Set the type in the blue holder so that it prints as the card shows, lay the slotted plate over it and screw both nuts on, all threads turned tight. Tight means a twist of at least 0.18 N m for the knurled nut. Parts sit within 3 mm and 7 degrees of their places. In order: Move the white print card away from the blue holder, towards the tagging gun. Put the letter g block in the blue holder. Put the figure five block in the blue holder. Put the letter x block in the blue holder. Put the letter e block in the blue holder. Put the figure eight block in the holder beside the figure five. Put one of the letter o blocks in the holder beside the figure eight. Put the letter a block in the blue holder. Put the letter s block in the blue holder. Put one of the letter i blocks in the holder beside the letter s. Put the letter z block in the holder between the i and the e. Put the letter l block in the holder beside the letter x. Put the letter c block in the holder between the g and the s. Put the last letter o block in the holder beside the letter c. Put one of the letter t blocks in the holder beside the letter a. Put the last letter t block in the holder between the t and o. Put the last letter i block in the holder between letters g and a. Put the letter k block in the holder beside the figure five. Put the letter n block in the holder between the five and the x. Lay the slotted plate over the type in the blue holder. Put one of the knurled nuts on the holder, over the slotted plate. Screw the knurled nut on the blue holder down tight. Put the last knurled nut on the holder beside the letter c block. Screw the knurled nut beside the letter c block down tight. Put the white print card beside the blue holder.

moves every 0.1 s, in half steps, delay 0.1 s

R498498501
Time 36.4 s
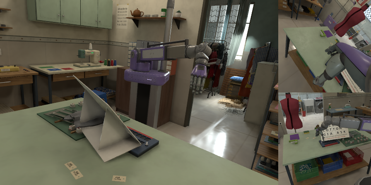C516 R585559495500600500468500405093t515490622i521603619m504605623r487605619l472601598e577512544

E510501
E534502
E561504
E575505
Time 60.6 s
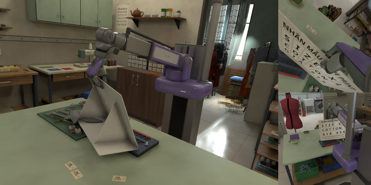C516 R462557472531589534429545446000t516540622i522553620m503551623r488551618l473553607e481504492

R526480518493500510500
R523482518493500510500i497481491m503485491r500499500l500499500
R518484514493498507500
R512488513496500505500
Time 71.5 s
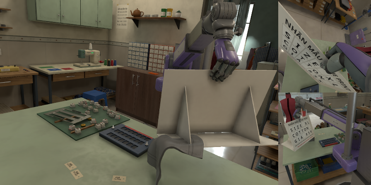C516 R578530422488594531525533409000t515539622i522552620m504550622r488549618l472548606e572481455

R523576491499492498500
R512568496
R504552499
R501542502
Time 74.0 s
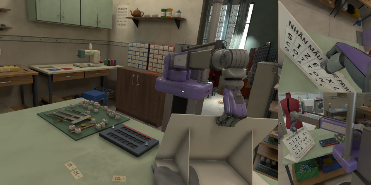C516 R585567409484588545528548417000t515539622i519552620m504549622r488548618l472548606e579513434

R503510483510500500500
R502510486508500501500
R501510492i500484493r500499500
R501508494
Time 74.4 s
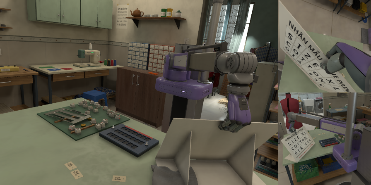C516 R586569405483584552528554421000t515538622i519551620m504548621r488548618l472548606e581515425

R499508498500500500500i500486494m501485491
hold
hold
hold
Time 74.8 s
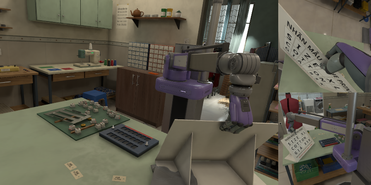C516 R586569404482583552528555421000t515538622i520550620m504548621r488547618l472548606e581515423

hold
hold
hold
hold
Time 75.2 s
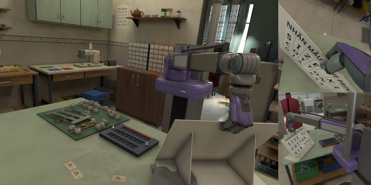C516 R586569404482583552528555421000t515538622i519550620m505548621r488547618l472548606e581515423

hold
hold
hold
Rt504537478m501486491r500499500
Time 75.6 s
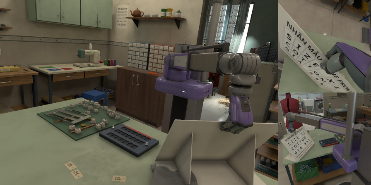C516 R586569404482583552528555421000t515538622i519550620m505548621r488547618l472548606e581515423

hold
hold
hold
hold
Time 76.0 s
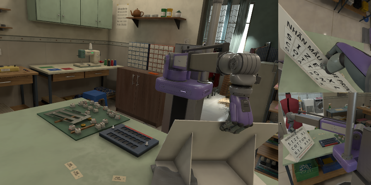C516 R586569404482583552528555421000t514538622i519550620m504548621r488547618l472548606e581515423

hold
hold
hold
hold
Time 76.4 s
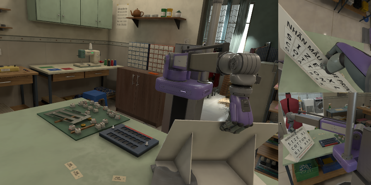C516 R586569404482583552528555421000t514538622i519550620m504548621r488547618l472548606e581515423

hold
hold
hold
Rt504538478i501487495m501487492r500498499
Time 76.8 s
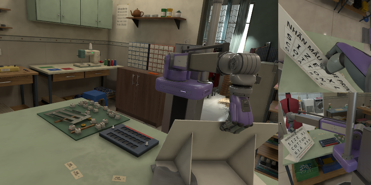C516 R586569404482583552528555421000t514538622i519550620m504548621r488547618l472548606e581515423

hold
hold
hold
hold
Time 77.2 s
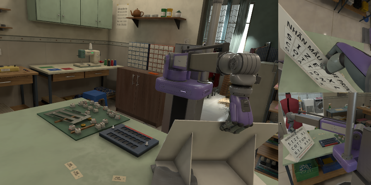C516 R586569404482583552528555421000t514538622i518550619m504548622r488546618l472548606e581515423

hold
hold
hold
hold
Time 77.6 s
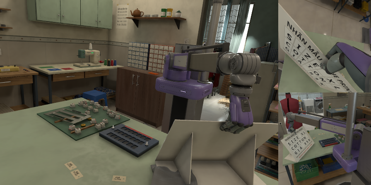C516 R586569404482583552528555421000t514538622i518550619m504548622r488546618l472548606e581515423

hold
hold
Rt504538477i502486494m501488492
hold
